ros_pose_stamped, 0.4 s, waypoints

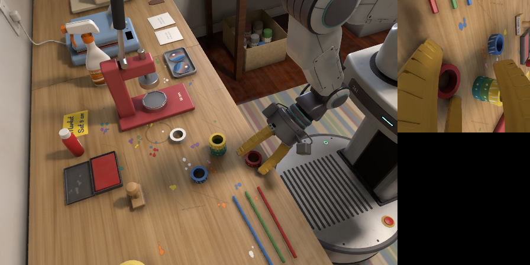R 473 20 788, 78 4 -62, 62 3 78, 69. Camera 683 354 1409, -15 -59 -79, -94 33 -7
pose: {position: {x: 0.4730, y: 0.0199, z: 0.7884}, orientation: {x: 0.622, y: 0.651, z: 0.314, w: 0.300}}
gripper: {position: 0.0688}

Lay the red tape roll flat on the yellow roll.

pose: {position: {x: 0.4723, y: 0.0200, z: 0.7842}, orientation: {x: 0.621, y: 0.652, z: 0.316, w: 0.300}}
gripper: {position: 0.0359}
